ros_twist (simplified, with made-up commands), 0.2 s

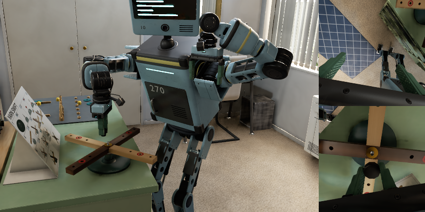R 562 35 147, 0 0 -100, 87 49 0, 31. L 320 352 368, 0 -1 -100, 0 -100 1, 110. Base. Camera 1346 941 643, -75 -59 -31, -62 78 1

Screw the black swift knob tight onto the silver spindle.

right_twist: {linear: {x: 0.007, y: 0.014, z: -0.044}, angular: {x: 0.00, y: 0.00, z: 0.00}}
right_gripper: {position: 0.022}
left_twist: {linear: {x: 0.000, y: 0.000, z: 0.000}, angular: {x: 0.00, y: 0.00, z: 0.00}}
left_gripper: {position: 0.110}
cmd_vel: {linear: {x: 0.000, y: 0.000}, angular: {z: 0.00}}
